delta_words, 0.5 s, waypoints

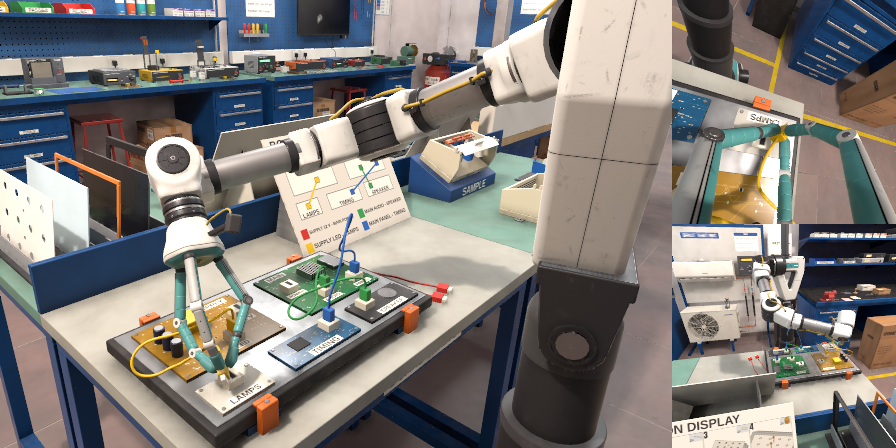R -146 434 583, 31 76 -58, -84 -6 -54, 8, tips 0 -12 199, 7 4 198, -10 7 199. Base. Camera 1377, 1 37 93, 100 -2 0

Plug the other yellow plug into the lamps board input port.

R right 2 up 6 away 22 tipaway 11 ccw 19 tipleft 9 close 8t500506498i495497499m507495498
